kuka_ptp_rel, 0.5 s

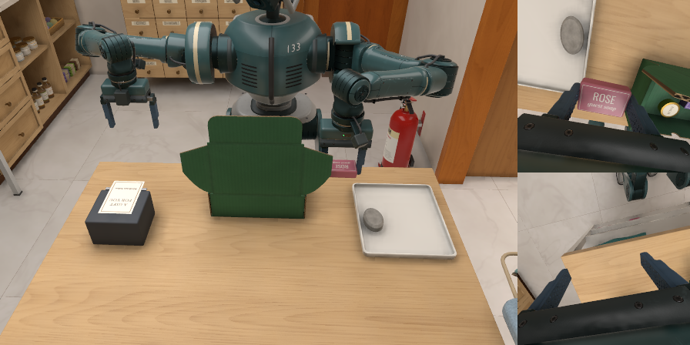R joints -8 98 29 124 -71 103 -141, 311 -366 128, 0 0 -100, 0 100 0, 110. L joints 100 38 -84 93 -81 102 -125, 480 174 117, 0 0 -100, -2 -100 0, 69. Torso joints 277. Base. Camera 1289 39 742, -78 -6 -62, -6 100 -2

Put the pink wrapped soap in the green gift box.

R: PTP_REL {A1 0.02, A2 0.04, A3 0.02, A4 0.08, A5 0.04, A6 -0.01, A7 0.09}
L: PTP_REL {A1 -0.20, A2 -19.06, A3 -0.58, A4 -9.32, A5 -0.21, A6 -2.31, A7 9.56}
L: GRIP(59.3)
